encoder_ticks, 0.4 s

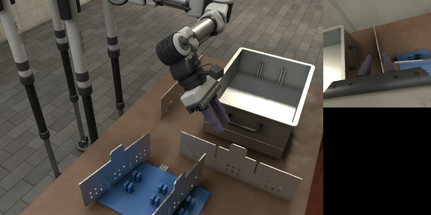R joints 3 86 86 103 135 93 -88, 671 -455 170, 64 -20 -75, -27 -96 2, 32. Torso joints 630. Base. Camera 662 -1046 688, -19 75 -63, 97 25 1
2087,3030,3028,3223,3578,3106,1043,32,630,0,0,2048

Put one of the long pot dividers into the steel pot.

2097,3023,3043,3195,3597,3093,1043,32,630,0,0,2048
